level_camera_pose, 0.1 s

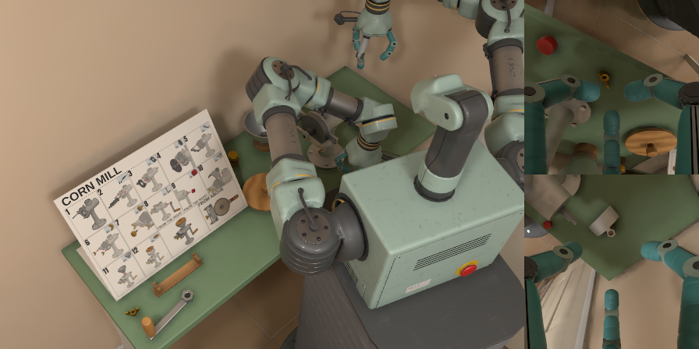R 286 959 1160, 0 100 0, 51 0 86, 68, tips 0 -42 146, 37 21 146, -36 21 147. L 250 1150 899, -8 99 9, 14 10 -98, 28, tips 0 22 133, 19 -11 133, -19 -11 133. Base. Camera 1227, 0 79 62, 100 0 0
R572740540500600500551500586068t500500500i500500500m500500500 L563787475492599509514510402028t500500500i500500500m500500500 B500500500

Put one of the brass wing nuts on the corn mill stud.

R571740540500600500551500586068m500500499 L559796479492599509514510401028
